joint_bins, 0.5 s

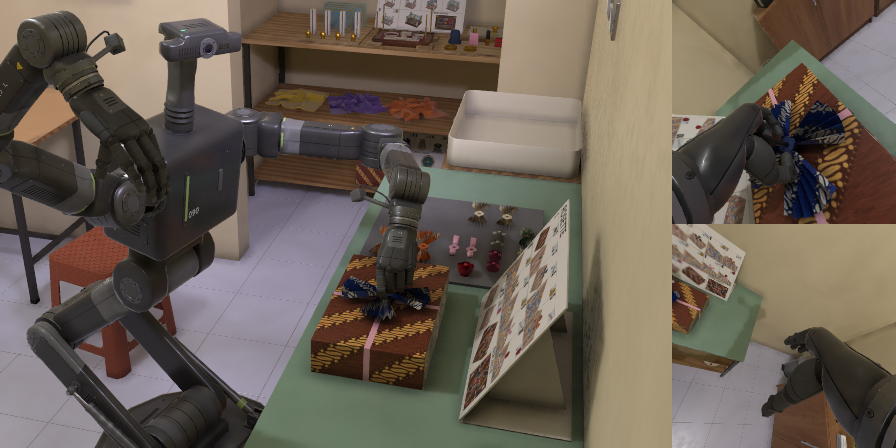R joints 19 125 28 73 120 -96 1, 353 -485 481, 0 0 -100, 100 0 0, 96, tips 15 -12 123, 21 106 124, 4 106 125, -13 107 122, -28 104 102. L joints 95 26 -82 83 99 -62 -22, 546 -1 91, 0 0 -100, -24 97 0, 17, tips 16 -23 106, 17 -67 108, 7 -44 68, -10 -41 61, -22 -40 56. Torso joints 196. Base. Camera 1149 -1321 977, -43 78 -45, 87 49 1

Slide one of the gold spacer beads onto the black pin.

128 128 128 128 128 128 128 255 128 128 128 128 128 128 128 128 128 128 128 128 128 128 128 159 146 128 155 123 119 190 44 129 127 128 128 127 128 128 128 132 128 129 131 128 129 130 128 128 128 128
